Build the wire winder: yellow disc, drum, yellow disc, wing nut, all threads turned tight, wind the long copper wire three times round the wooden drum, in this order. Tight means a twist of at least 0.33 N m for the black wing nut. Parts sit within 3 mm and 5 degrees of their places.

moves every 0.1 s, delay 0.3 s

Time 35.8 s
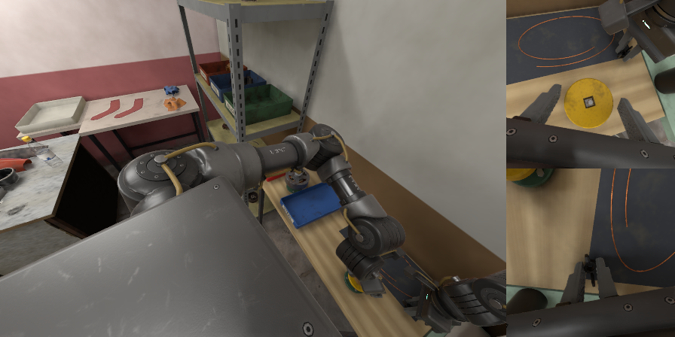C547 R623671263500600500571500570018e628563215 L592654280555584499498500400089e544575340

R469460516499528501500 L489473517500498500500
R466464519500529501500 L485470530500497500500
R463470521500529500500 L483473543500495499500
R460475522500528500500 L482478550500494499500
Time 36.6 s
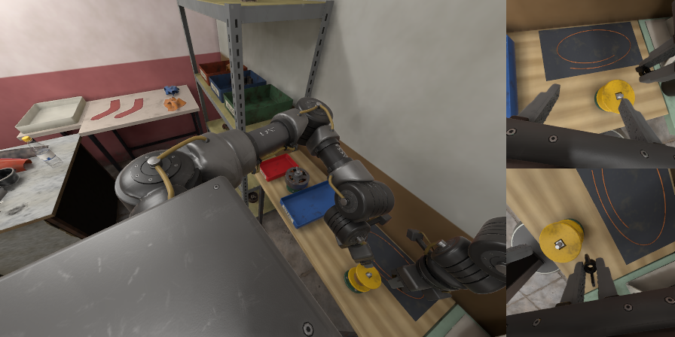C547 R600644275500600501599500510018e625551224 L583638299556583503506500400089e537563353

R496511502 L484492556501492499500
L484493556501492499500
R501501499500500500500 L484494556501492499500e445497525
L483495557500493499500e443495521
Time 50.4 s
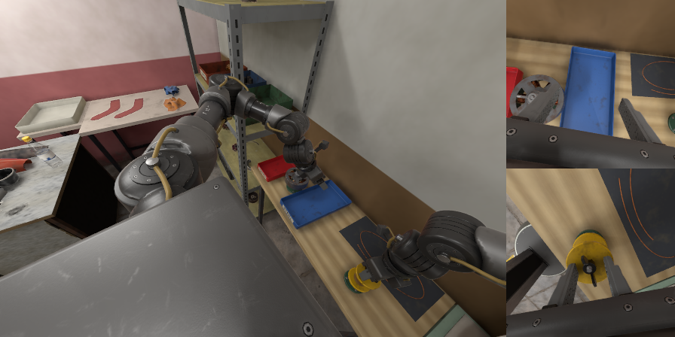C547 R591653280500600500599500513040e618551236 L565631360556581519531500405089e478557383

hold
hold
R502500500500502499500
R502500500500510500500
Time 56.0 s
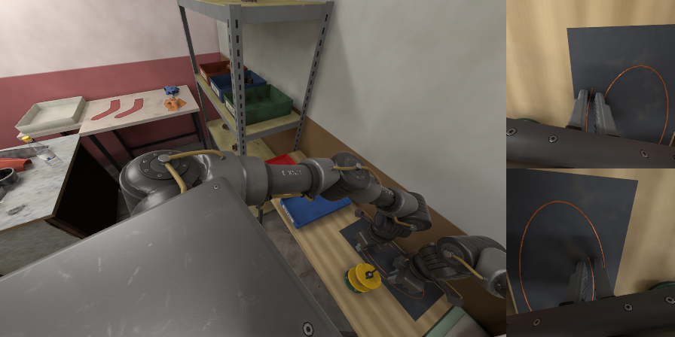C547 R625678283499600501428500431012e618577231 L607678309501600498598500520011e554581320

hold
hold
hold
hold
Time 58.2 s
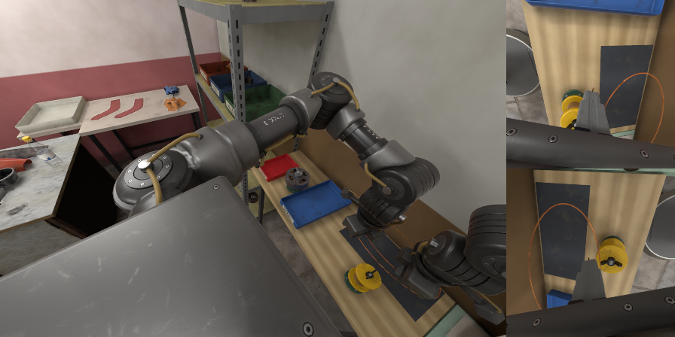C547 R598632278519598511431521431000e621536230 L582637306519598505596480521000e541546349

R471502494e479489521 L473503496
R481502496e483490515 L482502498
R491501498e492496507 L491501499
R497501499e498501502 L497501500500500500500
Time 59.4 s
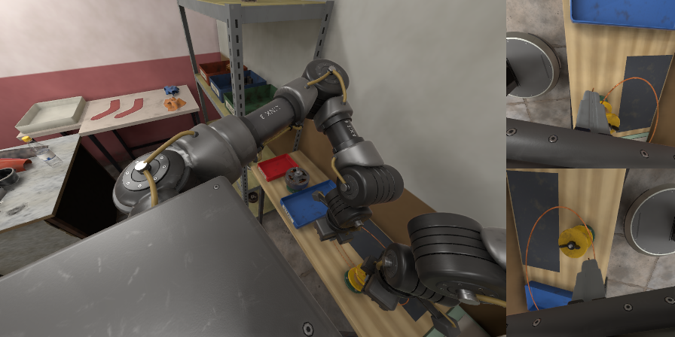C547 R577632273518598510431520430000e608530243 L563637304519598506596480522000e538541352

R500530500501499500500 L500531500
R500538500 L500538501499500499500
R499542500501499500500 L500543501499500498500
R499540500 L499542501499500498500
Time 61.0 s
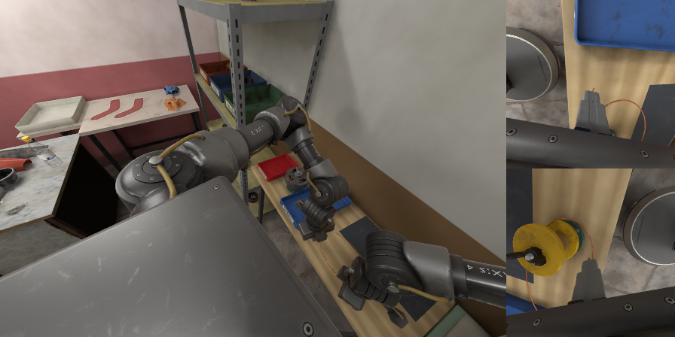C547 R573660276518598510439519423000e606554249 L559666315520598499594481527000e524567363

R500500489496483499500 L504500512495498502500
R505499481495477498500 L506499508493498501500
R511499474494470497500 L506499507490497500500
R517500472494465497500 L506499506487497499500
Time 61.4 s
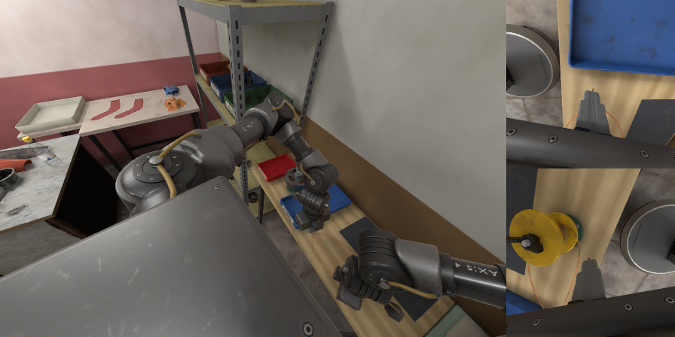C547 R572660275519598509451518415000e605558250 L558667322518598494594485532000e516567369

R524500473493463497500 L506499506486498499500
R531500475492461496500 L507499506485498499500
R538500480492459497500e531497460 L506500505485498499500e488504505
R543500487493457498500e534500451 L505500504486498498500e485506505
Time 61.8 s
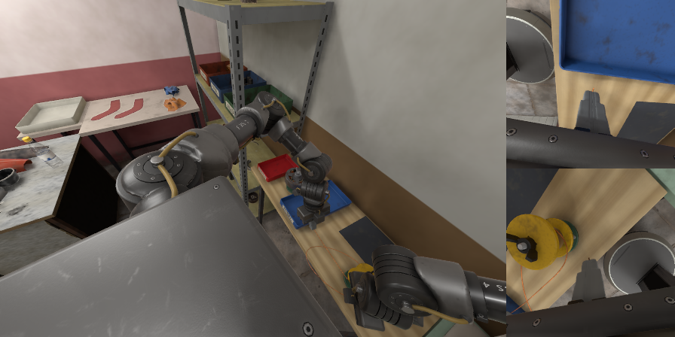C547 R577660265519598509492511401000e609556246 L561666325519596480592490537000e509567373

R546500497494456499500 L504499504489499499500e487506504
R549499506495455499500 L503500503491499499500
R548499519496453499500 L502500502494499499500
R548499532496450499500
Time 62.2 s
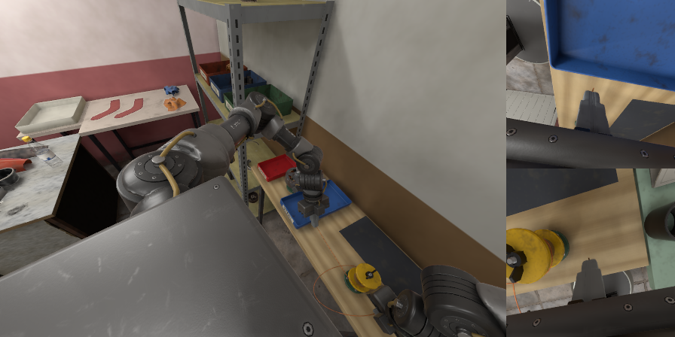C547 R592660259517598510548500412000e621554231 L563666327521590462591496540000e502569376

R539500545497448498500e499501503 L500500501499500500500
R529499554498447497500e494510515
R514499560499447497500e486510530
R500499562499447496500
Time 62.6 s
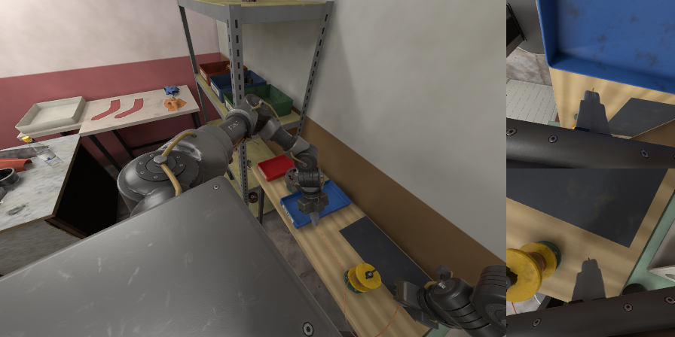C547 R612660268510599513591496460000e628551218 L564666328522587456591498541000e499571377

R484498562501448495500
R470499558502450494500
R458499549502453494500e470503539 Le500501500
R448499538502456493500e472505533
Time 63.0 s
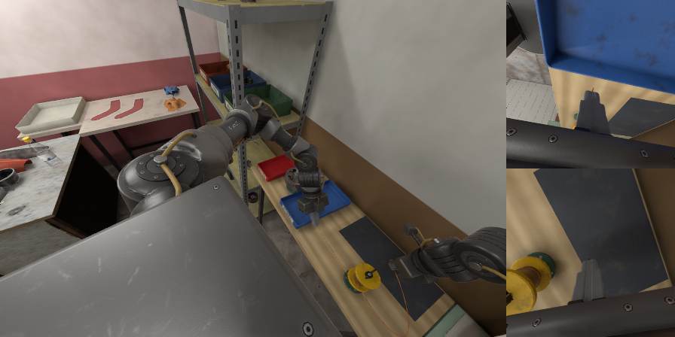C547 R615660295503599516591491540000e619553234 L564666328522587455591498541000e499571376

R440499523503459493500e479505523
R435498511503461493500e484506516
R435499497503465494500e489507511 L500499500
R438500485502470494500e493507506
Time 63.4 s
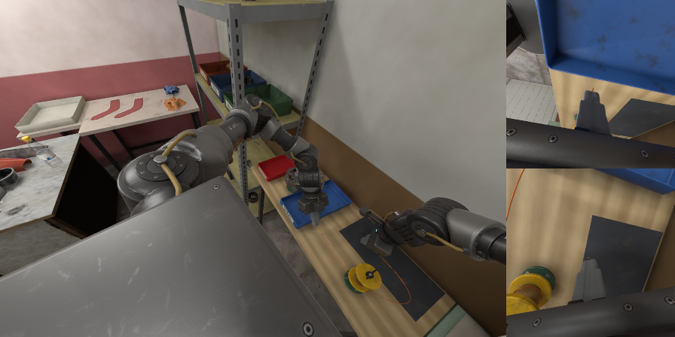C547 R595659310500598520549483585000e608554248 L564666327522587455591498541000e499571376

R442499474500474495500e491503508
R447500466497478495500e489500510
R452500457495480495500e489505509
R457500450494481495500e490506508
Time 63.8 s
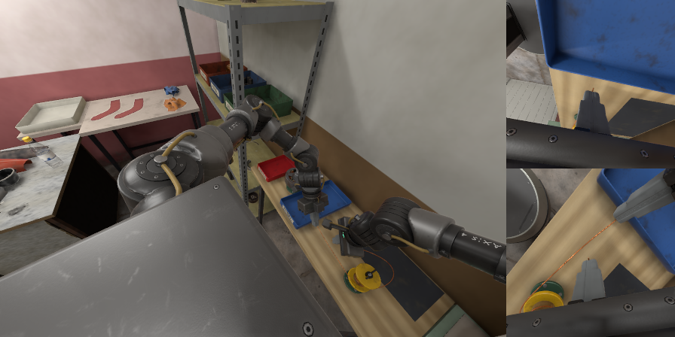C547 R573659307499597523510478597000e605557251 L564666327522587455591498541000e499571376

R466500444493483496500e493508505
R475500438493485496500e496512502
R486500436493487497500
R495501436494489498500
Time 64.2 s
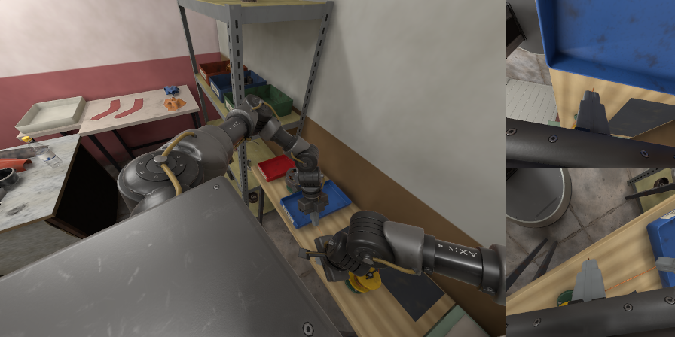C547 R554659290501599516481484597000e601558254 L564666327522587455591498541000e499571376

R506501438495491499500
R513501438495492500500
R522500438496492500500
R530500439496492500500 L499500501
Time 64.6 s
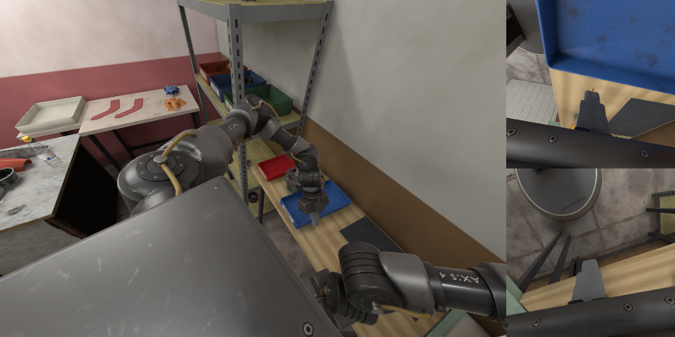C547 R549658264502600509463493593000e600561254 L564666327522587455591498541000e499571376

R537501444496493501500 L499500502
R542501450497494501500 L498500503
R543501457497495501500e544496428 L498500504
R542501465497496500500 L497499504
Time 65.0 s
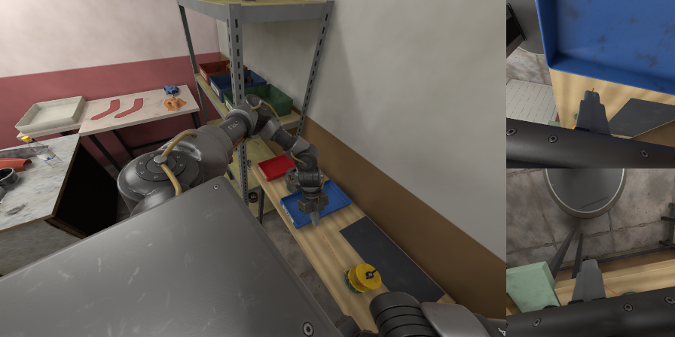C547 R559658240502600504453497588000e611563244 L564666328522587455591498541000e499571376

R534500477498497500500 L497499504
R524500484e516499452
R513500489498499501500e507502470
R506501491
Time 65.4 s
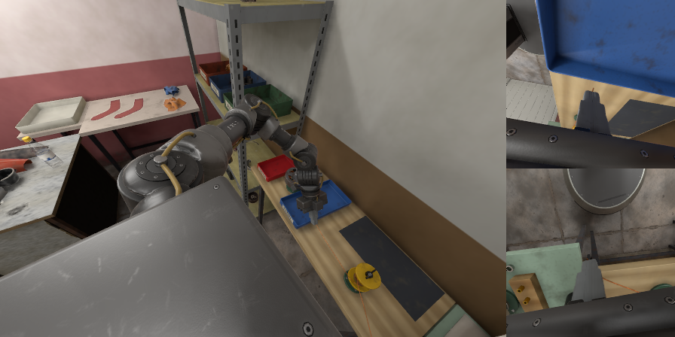C547 R576659225501600502447499585000e628563217 L563666329522587455591498541000e498571377

L499499499
R499501492
hold
hold
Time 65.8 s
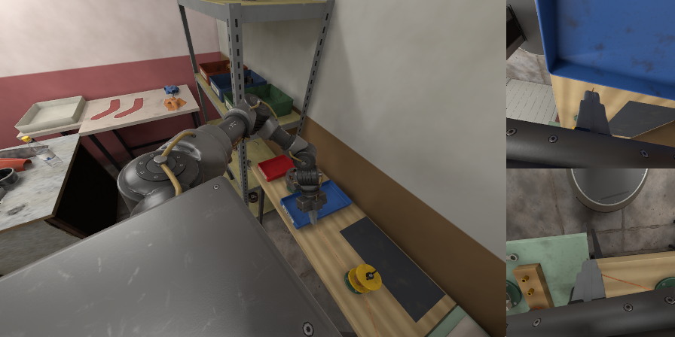C547 R581659223500600502445498584000e633562201 L563666329522587455591498541000e498571376

L499499501
L498499502
hold
hold
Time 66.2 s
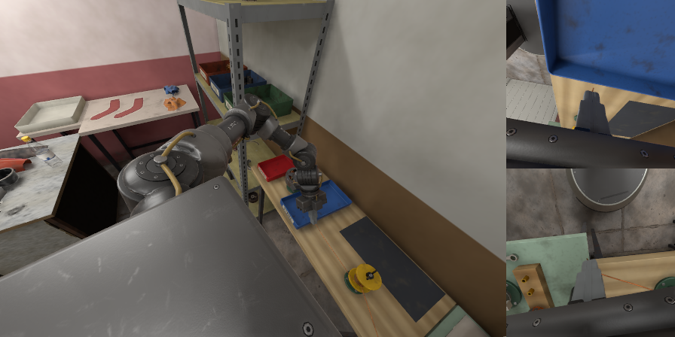C547 R581659223500600503445498584000e633562201 L563666329522587455591498541000e498571376

hold
R499501492497500500516
hold
hold
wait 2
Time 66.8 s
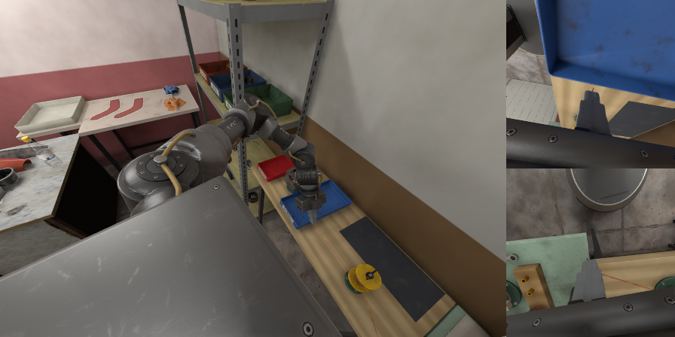C547 R581659223500600503445498584000e633562201 L562666330522586455591498541000e497571376

hold
R499500499498502500500
R499496499499507500500
R498493499499515500500
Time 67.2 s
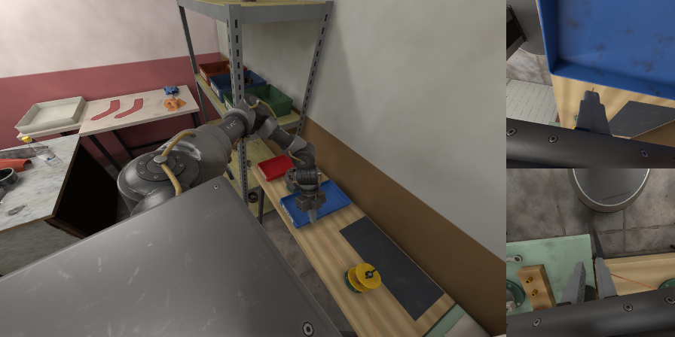C547 R581659222500600502445499584017e633563202 L562666330522587455591498541000e497571377

R496493500499529500500
R495495502499541500500
R495498502499551500500e496493516
R494499503499558500507e495493519
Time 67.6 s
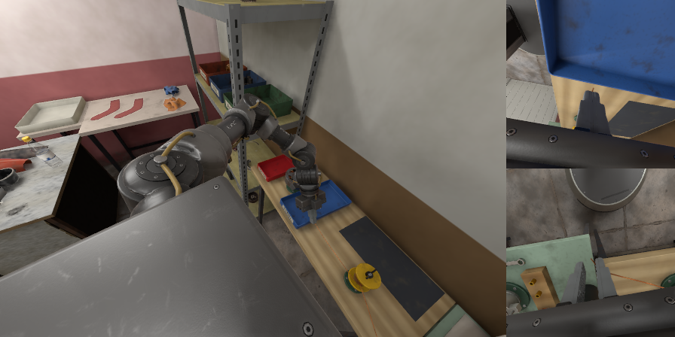C547 R581657222500600501458499591017e632560204 L562666330522587455591498541000e497571377

R494500503499561500500e495493519
R494500503499562500500
R494500504500562500500
R494500503500562500500
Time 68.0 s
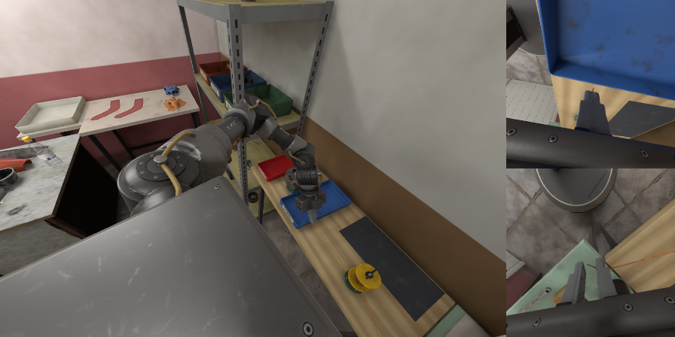C547 R579656223500600501518499598017e631559208 L562666330522587455591498541000e497571377

R494500503500561500500e497504509
R494500504500560500500e495504510
R494500504500561500500
R495500504500560500500
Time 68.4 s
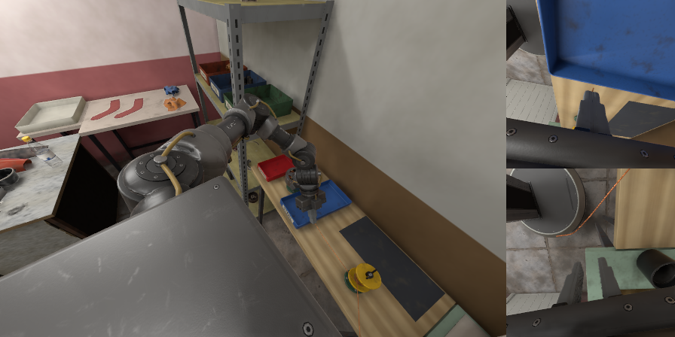C547 R577656224500600500586500551024e630557213 L562666330522587455591498541000e497571377

R495500504500560500500
R494500504500561500500
R494500504500561500500
R495499504500560500500e496502508
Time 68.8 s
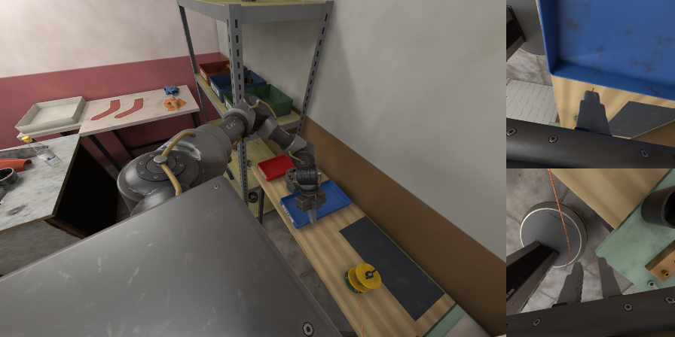C547 R575656225500600500595500470024e628558217 L562666330522587455591498541000e497571377

R495500504500561500500e497502508
R495500503500561500500e496498511
R495500503500561500500
R495499504500560500500
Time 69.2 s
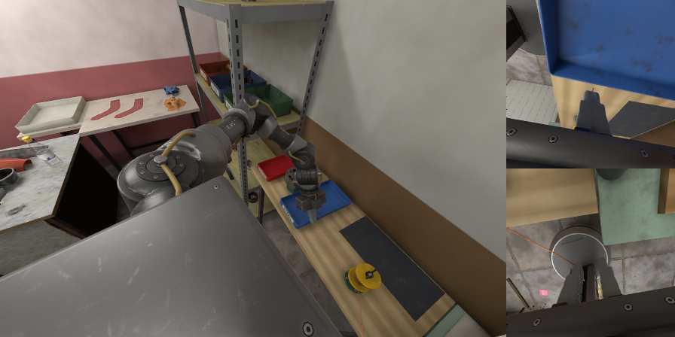C547 R572656227500600500532500405024e626558223 L562666330522587455591498541000e497571377

R495500505500560500500
R495500504500561500500e496504506
R496500504500561500500
R496500503500558500500
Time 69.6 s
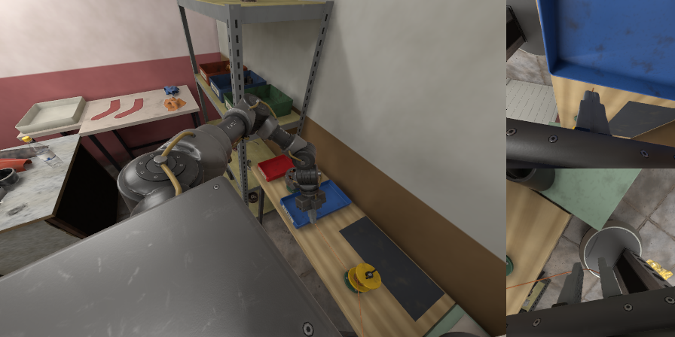C547 R570656228500600500459500409024e624556227 L562666330522587455591498541000e497571377

R496500503500549500500
R496500503500537500500
R498500502500520500500
R500500501500507500500
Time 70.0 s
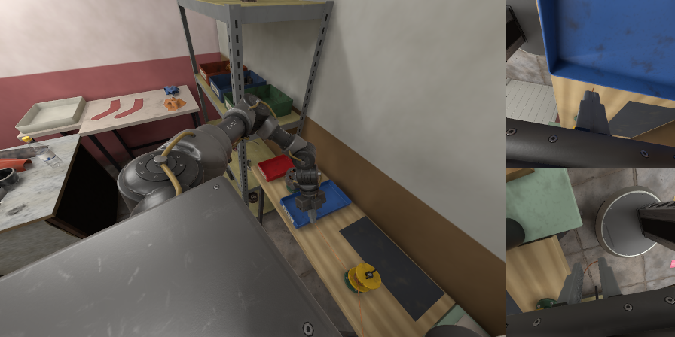C547 R569656230500600500405500468024e622556230 L562666330522587455591498541000e497571377

hold
hold
R501503499501505500500
R502507498501510500500
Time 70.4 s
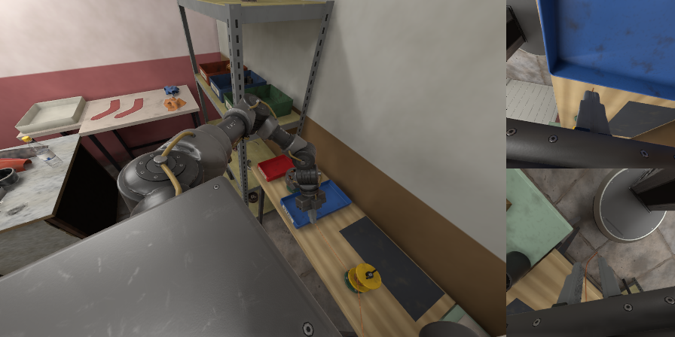C547 R568656230500600500400500502024e621556231 L562666330522587455591498541000e497571377

R502512498500510500500
R501516499500506500500
R501516500
R500512500e504516492
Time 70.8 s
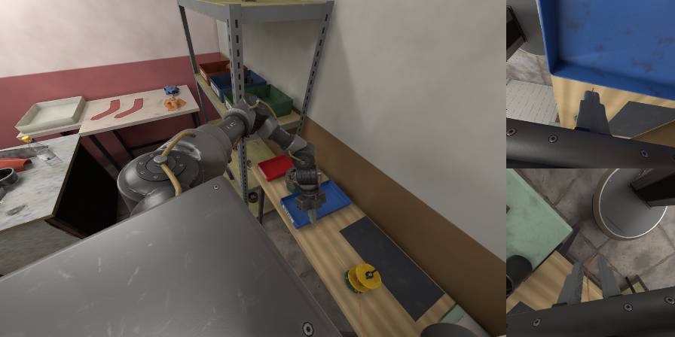C547 R569658230500600500401500511024e622559230 L562666330522587455591498541000e497571377

R500507500
hold
hold
R500499500500500500476
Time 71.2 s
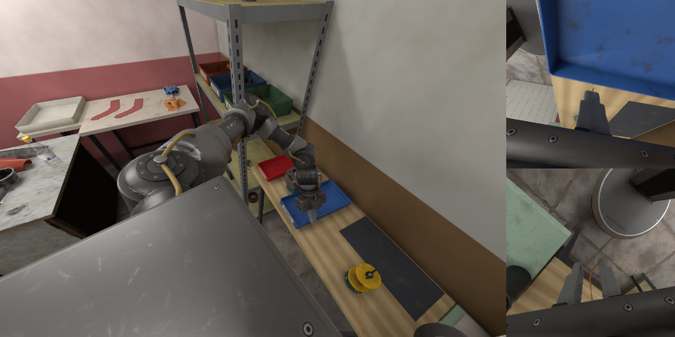C547 R569664230500600500401500515024e622564228 L562666330522587455591498541000e497571377

hold
R500500500
hold
R499500499
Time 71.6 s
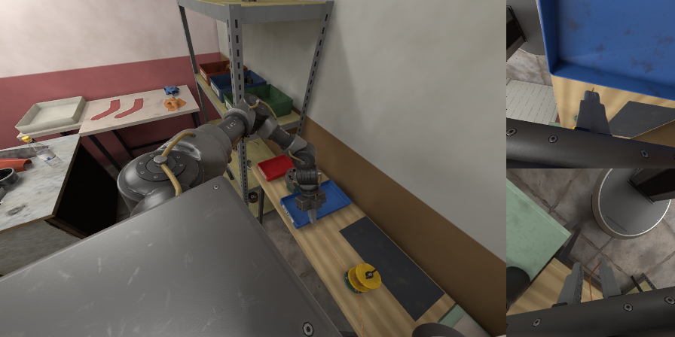C547 R569664230500600500401500514018e623565227 L562666330522587455591498541000e497571377

hold
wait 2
R506498495500496499500e507504488
R515496490500491498500e512505475
R527494491499484496500e515498470
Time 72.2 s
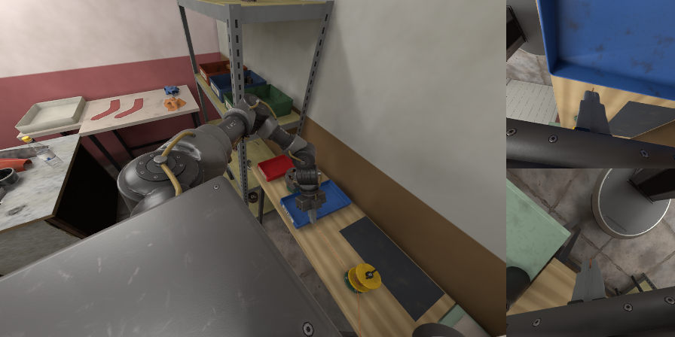C547 R569664230500600500401500515000e623565227 L562666330522587455591498541000e497571377

R538493496499477495500e515486469 L500499500
R550493503497467493500
R557493510496458491500
R556494518494452491500
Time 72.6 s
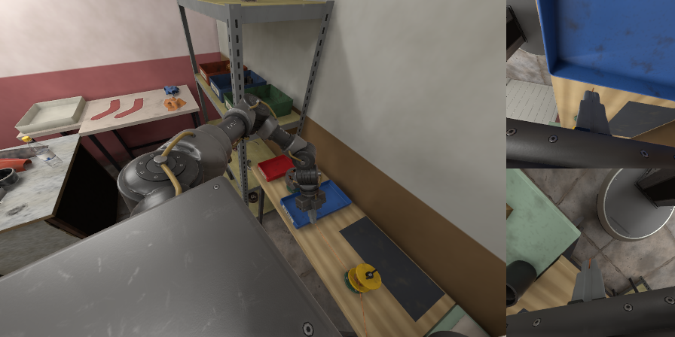C547 R574663228503600500400503503000e626566219 L562666330522587455591498541000e497571377

R552496523491448491500
R545497526489446491500e497486512 Le499500500
R539498529488446492500e494487519 Le499500500
R537499534487446492500e495498515
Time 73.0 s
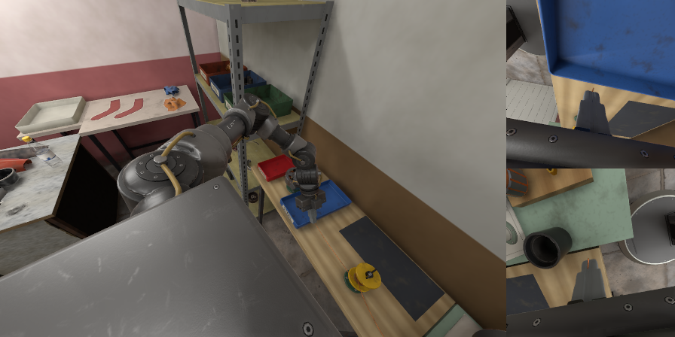C547 R595660231514599500413512451000e631558209 L562666331522587455591498541000e497570377

R536500538487446493500e496503512
R534503543488446493500e494506515 Le499500500
R532506550489446492500e492509517
R525508555489448493500e490509523
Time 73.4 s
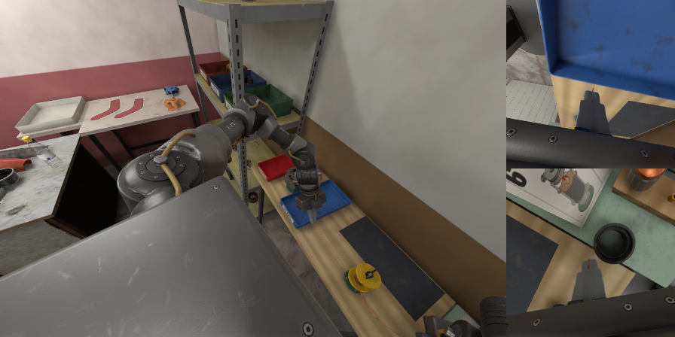C547 R613659243526597498472506404000e630553213 L562666330522587455591498541000e497571377

R519507559489450494500e488510525
R512504562491454496500e487509525
R506503563493456497500
R497502562495459498500
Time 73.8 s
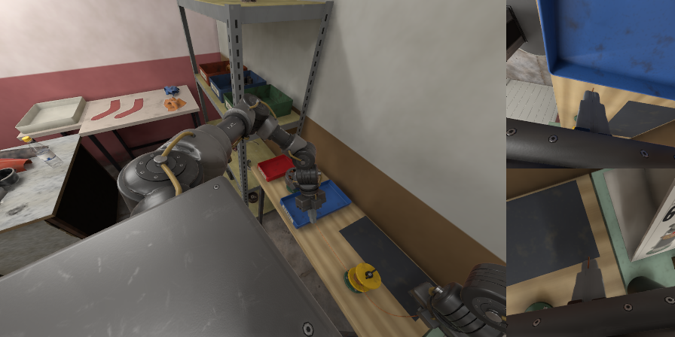C547 R625662262534594504543489410000e627556220 L562666331522587455591498541000e497571377

R488501562496459497500e479505532
R477500560496460498500e479507529
R469501556495461499500e476508530
R460500548495463499500e476507527
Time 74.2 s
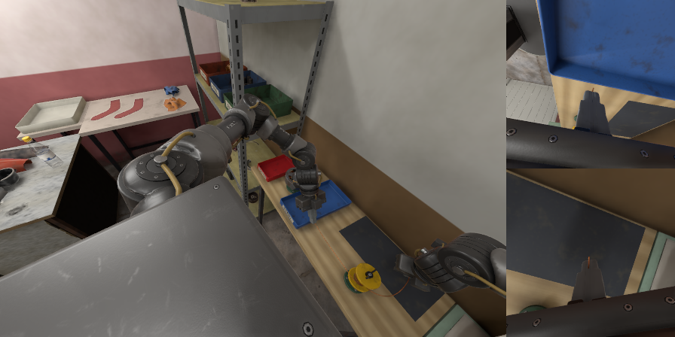C547 R628663287532594514585478453000e620559232 L562666330522587455591498541000e497571377

R453500541496463499500e476506526
R446498531497464499500e481504519
R442497521497465498500e484501515
R439495510498465498500e491502508
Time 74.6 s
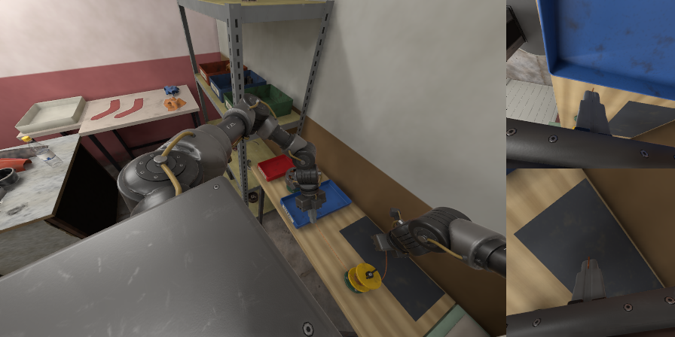C547 R617663309524594523597475505000e611561244 L562666330522587455591498541000e497571377

R437494500498465498500e493498507
R439494488498465497500
R443495479498465496500
R449499467496465494500e497494503
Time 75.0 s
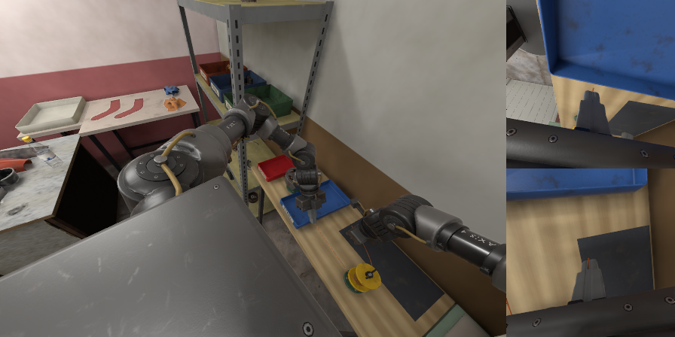C547 R594662318513595528582474551000e604563251 L562666330522587455591498541000e497571377

R455503457493465492500e496501503 L500500501
R464507448490465491500e497506502 L503500502501501499500
R475509443489466491500e499507500 L507500503503503498500
R487508439489469492500e505503496 L513500506506506497500
